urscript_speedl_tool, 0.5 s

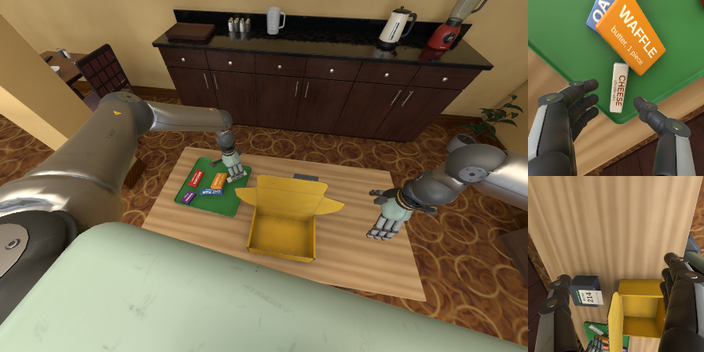R 374 564 224, 2 99 13, -17 14 -98, 126, tips 0 -75 145, 23 74 147, 0 74 147, -23 74 147. L -155 725 513, 0 100 -1, -52 1 86, 49, tips 0 34 145, 23 -33 147, 0 -33 147, -23 -33 147. Base. Head 16 56. Camera 801, 0 83 55, 100 0 0

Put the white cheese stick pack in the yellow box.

speedl(in_tool([0.000, 0.001, -0.001, 0.00, 0.00, 0.00]), a=5) # right
rq_move(0) # right
set_thumb([0.000, 0.000, 0.000]) # right
set_index([0.000, 0.000, 0.000]) # right
set_middle([0.000, 0.000, 0.000]) # right
set_ring([0.000, 0.000, 0.000]) # right
speedl(in_tool([-0.010, 0.008, 0.005, 0.00, 0.00, 0.06]), a=5) # left
rq_move(152) # left
set_thumb([0.000, -0.003, 0.000]) # left
set_index([0.000, 0.003, 0.000]) # left
set_middle([0.000, 0.003, 0.000]) # left
set_ring([0.000, 0.003, 0.000]) # left
set_base([0.000, 0.000, 0.000])
set_head([0.00, 0.00])
